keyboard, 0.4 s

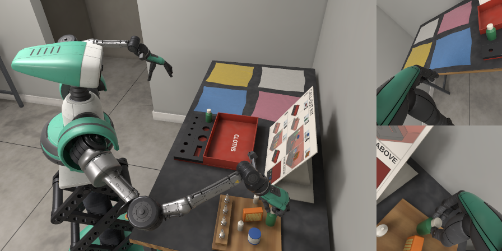R 248 885 618, -1 100 1, 99 1 -14, 13, tips 15 31 124, 24 59 126, 6 59 126, -10 40 61, -21 39 55. L -189 785 1389, 0 100 0, -95 0 -30, 96, tips 15 12 123, 21 -106 124, 4 -106 125, -13 -107 122, -28 -104 102. Base. Camera 975, -3 63 78, 100 5 0

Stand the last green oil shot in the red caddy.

R> r7 x13 ring 0 1 -2 little -1 1 -3
